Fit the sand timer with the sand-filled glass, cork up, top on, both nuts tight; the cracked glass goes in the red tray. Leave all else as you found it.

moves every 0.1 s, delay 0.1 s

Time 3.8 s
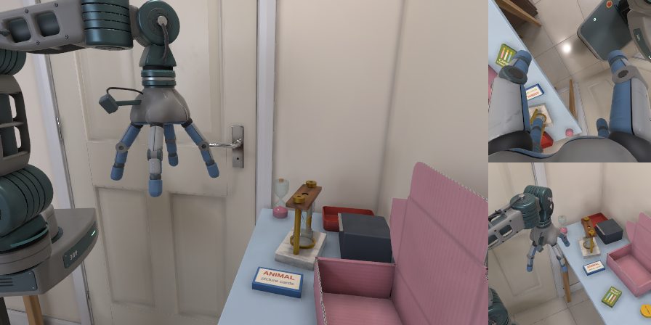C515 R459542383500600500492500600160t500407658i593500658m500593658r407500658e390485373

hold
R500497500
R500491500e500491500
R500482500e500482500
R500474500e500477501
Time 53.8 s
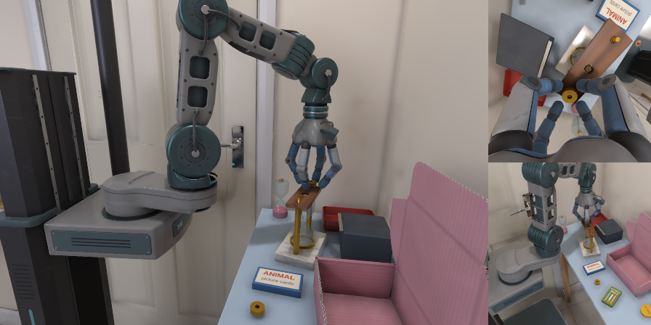C515 R541560423500600500433500574039t500471657i529500657m500529658r471500657e476468405

R500500500500559500500
R500500500500559500500
R500500500500558500500
R500500500500558501500
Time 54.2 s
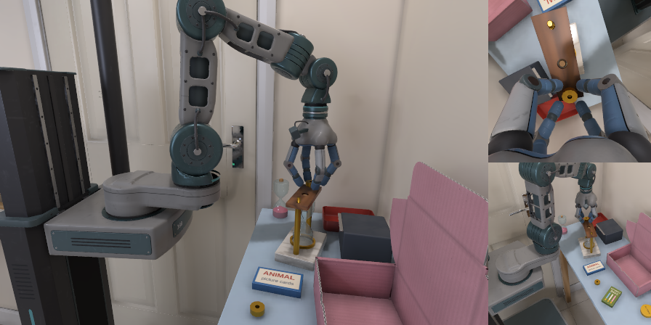C515 R541560423501600500512500599039t500471657i529500657m500529658r471500657e475468409

R500500500500558501500
R500500500500559500500
R500499500500559500500
R500499500500558500500
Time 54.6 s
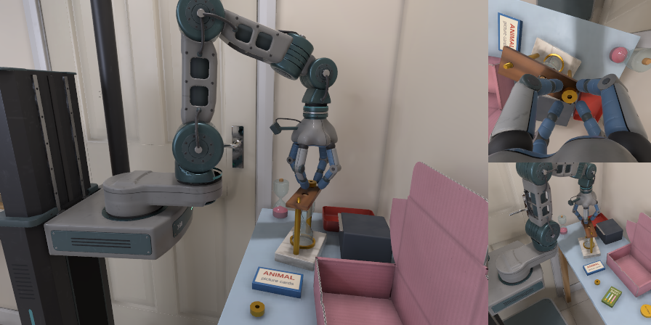C515 R541560424500600500577500564039t500471657i529500657m500529658r471500657e475468412

R500500500500558500500e498500516
R500500500500558500500
R500500500500558500500
R500500499500559500500
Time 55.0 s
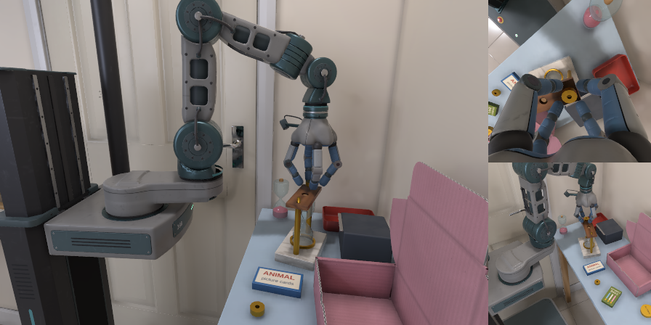C515 R541560424500600500597500475039t500471657i529500657m500529658r471500657e474468420

R500500500500559500500
R500500501500558500500
R500500500500558500500
R500500499500558500500
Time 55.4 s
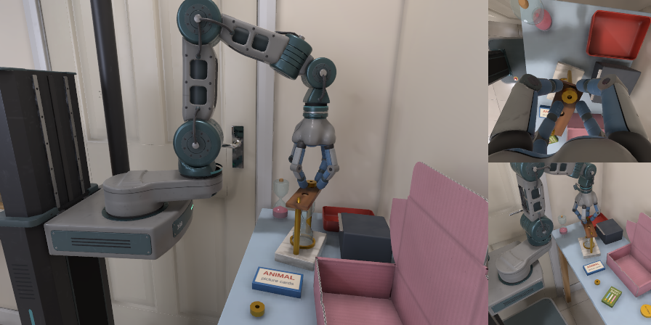C515 R541560424500600500544500410039t500471657i529500657m500529658r471500657e474468425

R500500500500558500500
R500500500500558500500
R500500500500559500500
R500500500500559500500
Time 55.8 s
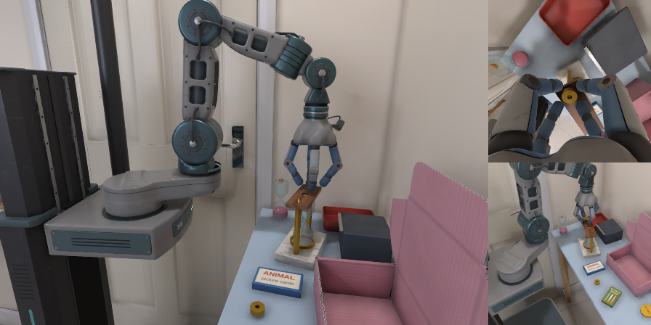C515 R541560424500600501461500408039t500471657i529500657m500529658r471500657e474468429

R500500500499558500500
R499500500499558500500
R499499500500557500500
R500499500500548500500
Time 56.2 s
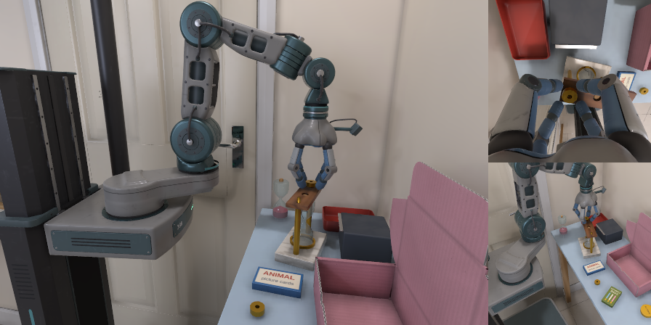C515 R541560424500600500405500468039t500471657i529500657m500529658r471500657e474468433

R501500500500536500500
R500501500500520500500
R500500500
hold
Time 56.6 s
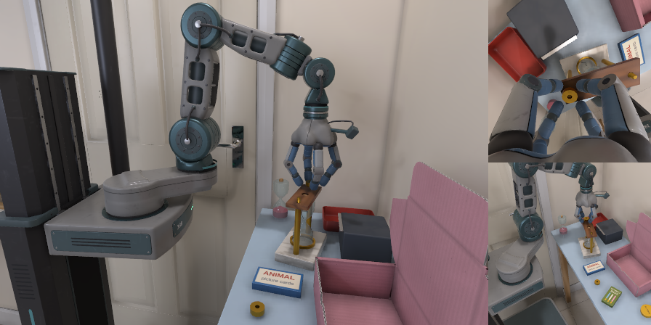C515 R541560424500600500400500502039t500471657i529500657m500529658r471500657e475468434

hold
hold
Rt500505500i495500500m500495500r505500500
hold
Rt500505500i495500500m500495500r505500500
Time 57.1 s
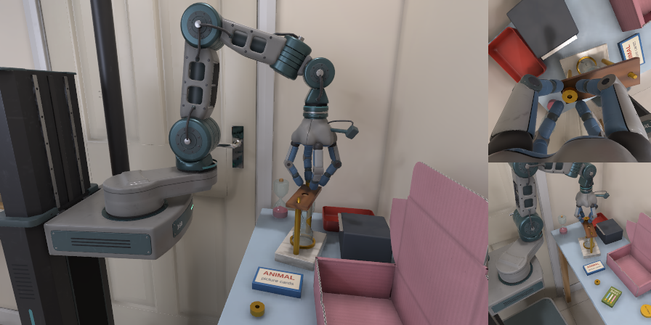C515 R541560424500600500400500501032t500475657i526500657m500526658r474500657e475468434

Rt500505500i495500500m500494500r505500500
Rt500505500i495500500m500495500r505500500
Rt500505500i495500500m500494500r505500500
Rt500499500i498500500m500499500r505500500
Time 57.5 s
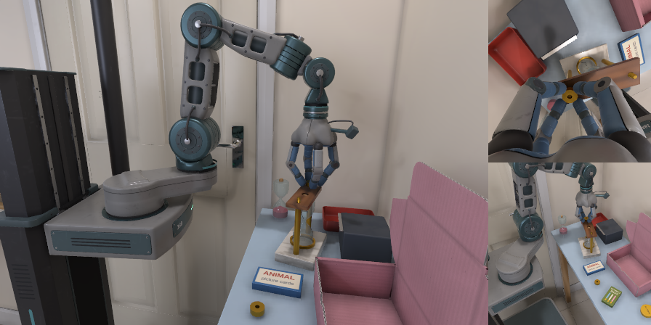C515 R541560424500600500400500501023t500479658i522500658m500522658r478500657e475468434

Rt500503499i496500499m500496498r503500499
Rt500507497i491500496m500490495r508500496
Rt500511495i485500492m500485492r514500492
R500500500500493500500i484500492m500484492r515500492
R500500500500481500500
R500499500500466500500r514500493
